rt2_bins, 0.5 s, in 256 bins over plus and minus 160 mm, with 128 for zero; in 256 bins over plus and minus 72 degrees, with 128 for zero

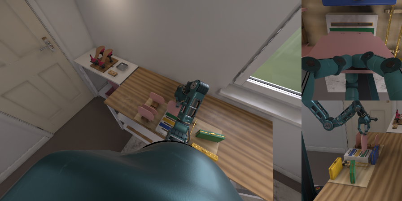R 536 44 990, -3 1 -100, -57 -82 1, 1, tips 0 -6 148, 6 3 148, -11 7 151. Base. Camera 94 32 1620, 50 26 -83, 45 -89 0

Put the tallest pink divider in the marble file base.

0 140 127 116 127 127 130 214 128 128 128 128 128 128 128 128 128 128 128 128
